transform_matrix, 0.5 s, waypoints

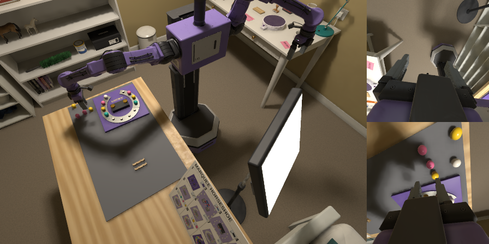R -70 -749 101, 0 -1 -100, -98 22 -1, 38. L 437 390 306, 0 0 -100, 0 -100 0, 94. Base. Camera 935 -628 1060, -49 28 -83, 53 85 -3
right matrix: -0.221 -0.975 0.004 -0.070 -0.975 0.221 -0.008 -0.749 0.007 -0.005 -1.000 0.101; gripper: 0.038
left matrix: 1.000 0.000 0.001 0.437 0.000 -1.000 0.000 0.390 0.001 0.000 -1.000 0.306; gripper: 0.094
base: 0.000 0.000 0.000

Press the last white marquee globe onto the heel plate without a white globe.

right matrix: -0.221 -0.975 0.003 -0.069 -0.975 0.221 -0.008 -0.749 0.007 -0.004 -1.000 0.101
left matrix: 1.000 0.000 0.000 0.438 0.000 -1.000 0.000 0.391 0.000 0.000 -1.000 0.306
base: -0.086 0.000 0.004
